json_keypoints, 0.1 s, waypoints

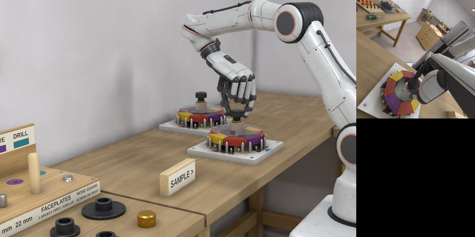R 523 -246 132, 0 -2 -100, -100 -1 0, 20, tips 18 38 176, 22 94 179, 10 64 89, -14 61 80, -31 59 72. Base. Camera -227 1308 503, 52 -83 -22, -85 -53 -1
{"arm": {"points": [523.2, -243.6, 251.6, 542.8, -245.7, 131.5, 502.8, -246.0, 131.7], "thumb": [18.1, 37.9, 176.2], "index": [22.0, 94.2, 178.6], "middle": [9.6, 64.4, 89.2], "ring": [-14.1, 61.0, 79.8], "little": [-31.1, 59.4, 72.4]}, "base": [0.0, 0.0, 0.000]}

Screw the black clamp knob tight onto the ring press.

{"arm": {"points": [522.7, -244.5, 251.6, 536.1, -246.1, 131.6, 510.6, -246.2, 131.5], "thumb": [29.8, 64.7, 168.2], "index": [25.4, 65.2, 168.6], "middle": [9.6, 63.5, 89.7], "ring": [-14.3, 61.4, 79.5], "little": [-30.1, 58.4, 72.9]}, "base": [-0.4, -0.2, 0.000]}
